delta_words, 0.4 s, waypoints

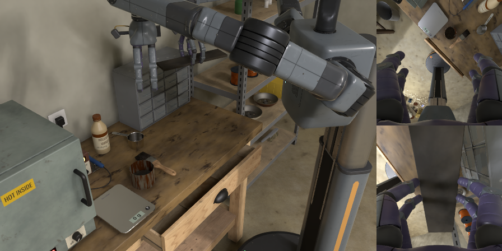R 1 651 1616, 0 100 0, -46 0 89, 83, tips 22 -52 176, 22 50 176, -22 51 176, -22 -52 176. L -143 482 1058, 0 100 0, -10 0 99, 151, tips 22 88 176, 22 -88 176, -22 -88 176, -22 88 176. Camera 1889, -1 54 84, 100 2 0

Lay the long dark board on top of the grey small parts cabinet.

R left 132 up 5 away 71 ccw 17 close 15t500529495i500456489m500459491r500544490 L away 1 tipaway 0
